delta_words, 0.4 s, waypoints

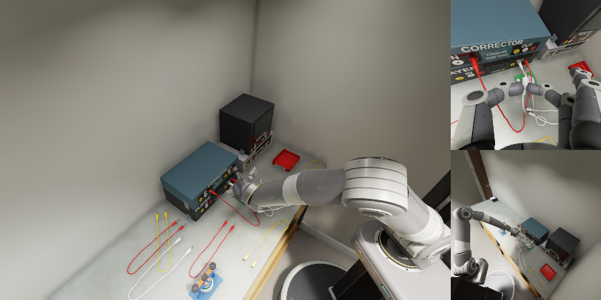R 65 819 678, -13 66 73, 88 -26 40, 4, tips 0 -16 159, 30 95 177, 0 11 161, -30 94 176. Base. Camera 1017, 0 67 75, 100 1 0

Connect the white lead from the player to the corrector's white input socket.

R left 87 down 11 near 48 tipnear 1 ccw 14 tipright 5 close 4t500522483i500499500m500466473r500500500 B500500500
